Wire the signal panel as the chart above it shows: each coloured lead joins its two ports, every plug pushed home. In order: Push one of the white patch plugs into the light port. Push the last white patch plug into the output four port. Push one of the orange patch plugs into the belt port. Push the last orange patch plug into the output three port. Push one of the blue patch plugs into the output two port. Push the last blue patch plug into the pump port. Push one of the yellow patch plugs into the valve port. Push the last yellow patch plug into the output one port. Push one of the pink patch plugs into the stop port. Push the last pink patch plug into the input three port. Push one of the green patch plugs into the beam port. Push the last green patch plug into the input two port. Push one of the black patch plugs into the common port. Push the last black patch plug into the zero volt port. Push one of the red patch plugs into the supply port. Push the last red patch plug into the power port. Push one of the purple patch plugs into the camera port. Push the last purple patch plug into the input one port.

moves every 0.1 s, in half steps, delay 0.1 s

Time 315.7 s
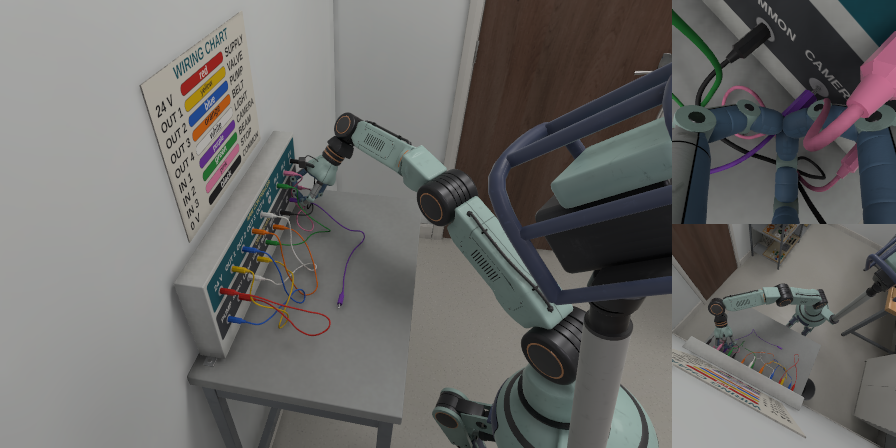C539 R472688506441577477482515597001t500491633i507504629m494507634e558644450

R484500501505508513500
R481498502506510520500
R478498505508512526500
R473502505506510520500
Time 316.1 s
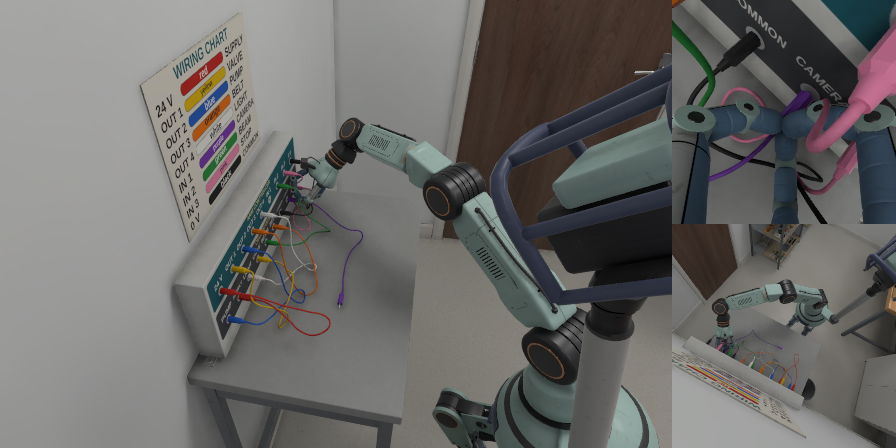C539 R469687507429569484487509599002t500490633i507503629m492506634e561635445

R476502504505508513500
hold
R480502504t500508496i501501500m510494494
R493502501t500507498i503502502m508496496
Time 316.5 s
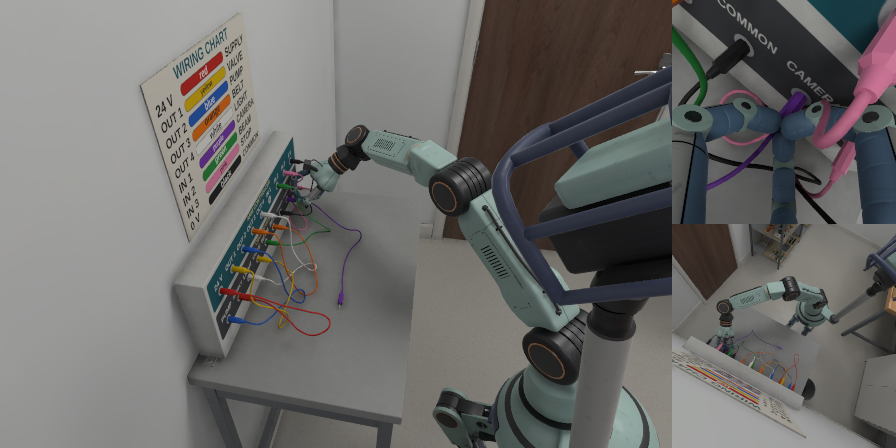C539 R469687507425565487489507599003t500489633i506503628m491505633e562632444

R505502498
R506504496
R503502499t500506496i500500499m508494494
Rt500506496i498499499m508492493
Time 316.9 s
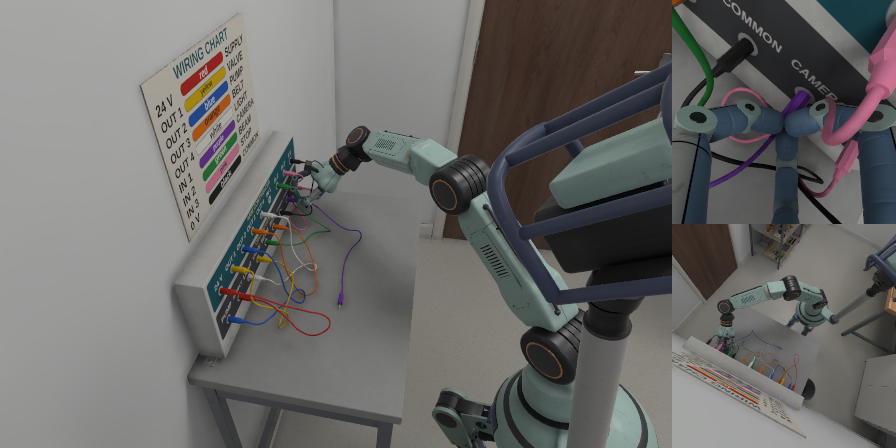C539 R469687506425565488489507599003t500491633i508505630m493507634e563630442

Rt500504497i501500500m506493495
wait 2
Rt500503498i501501501m505494496
Rt500498498i504502502m499498497
Rt500492499i507504503m493501498
Rt500490499i507504502m490503498
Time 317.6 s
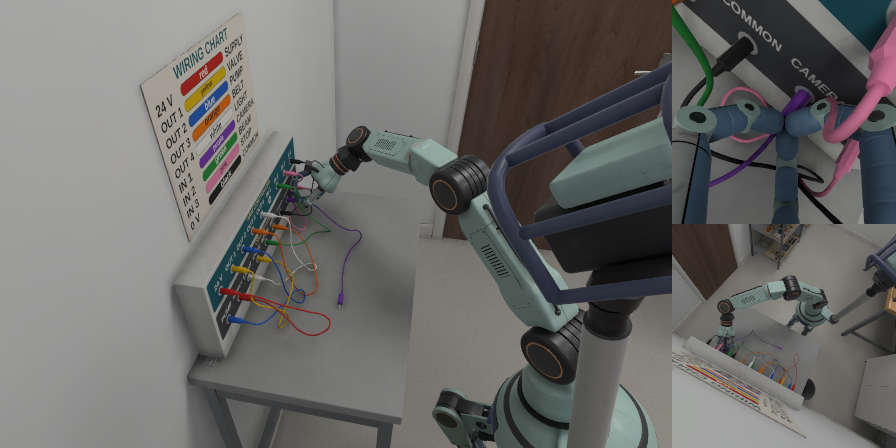C539 R469687507425565488489507599005t500490633i511506631m493507633e563631443

Rm490504500
Rm495502500
hold
hold
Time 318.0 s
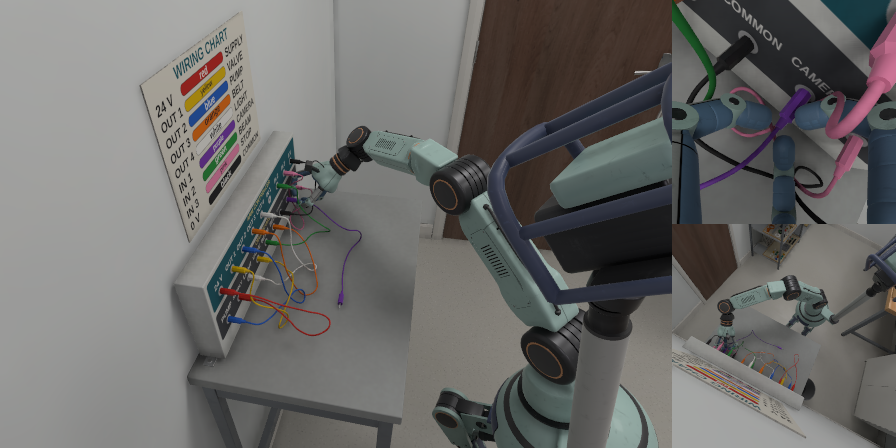C539 R470687507425565488489507599022t500481632i516509632m483509632e563630442

hold
R503500499
R514496498
R531490495502498501500
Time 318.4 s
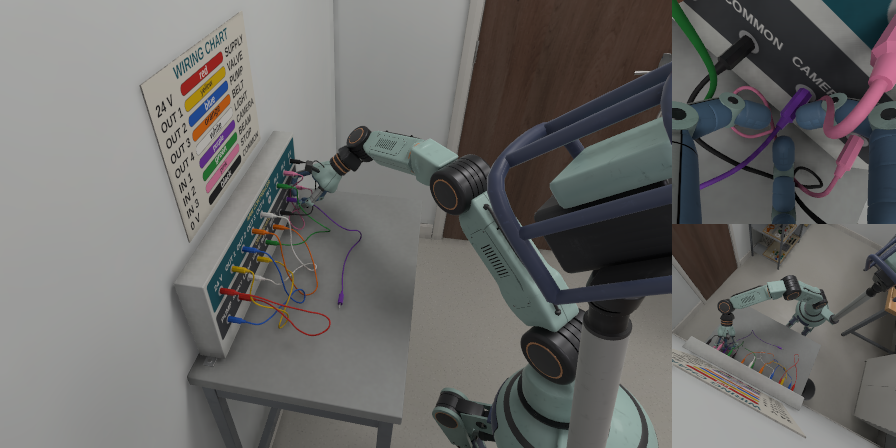C539 R471687506425565488490507599022t500480632i516509632m483509632e564629442

R557484483506486501500
R585480465512466499500
R595478445517450497500
R588482427521442497500
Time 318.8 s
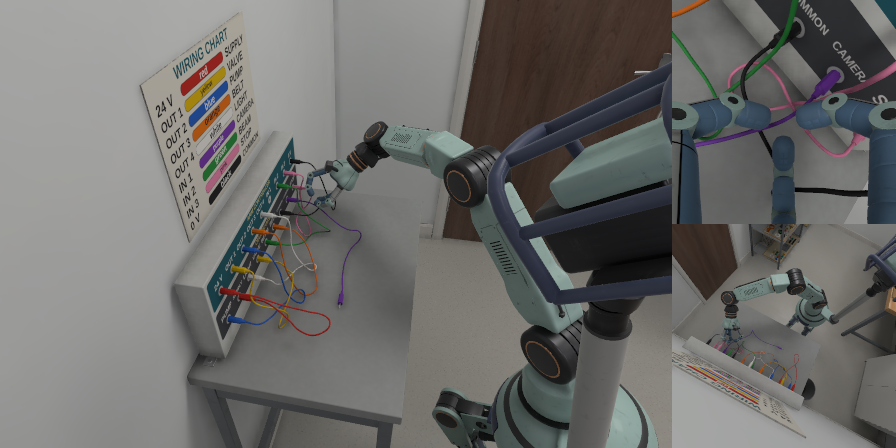C539 R487683499429566477468498595022t500480632i516509632m483509632e571621438

R574488413524438496500
R562492407524436496500
R548498403522436495500
R536502400522438495500
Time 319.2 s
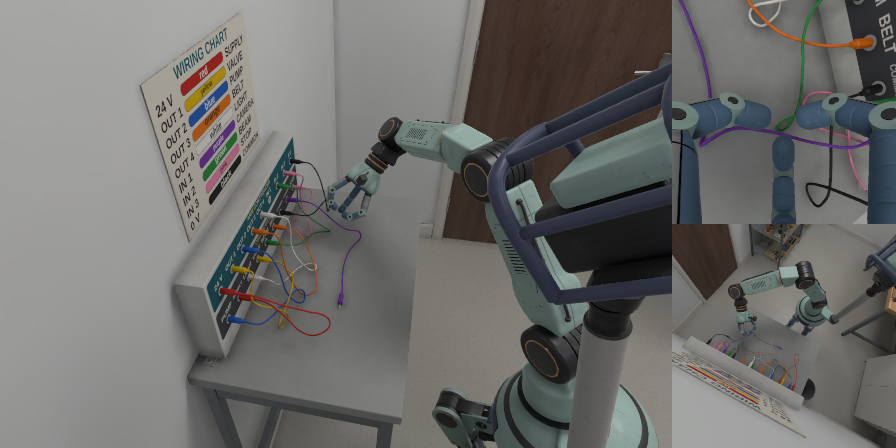C539 R502681479444573461430483569022t500480632i516509632m483509632e575612429

R524504398522438495500
R515504399523436493500
R506508403523436493500
R496512410522438495500
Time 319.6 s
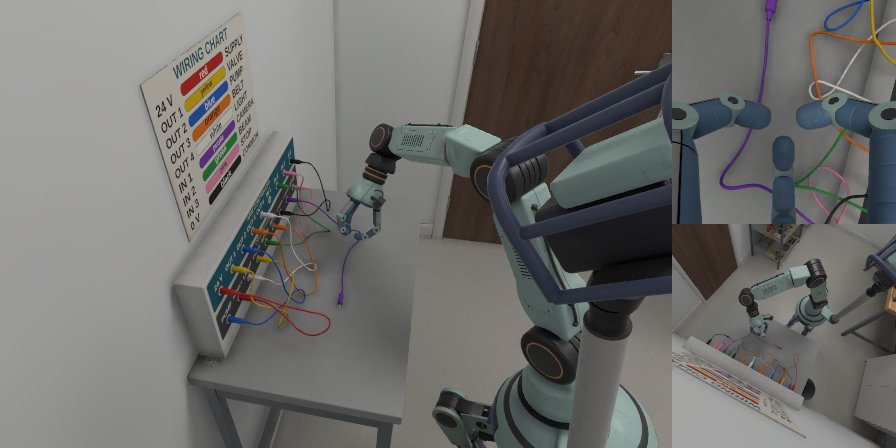C539 R506683457467582454406477527022t500480632i516509632m483509632e575607418

R488514417521438497500
R481516427521438497500
R479520441521444497500
R479522459517458497500
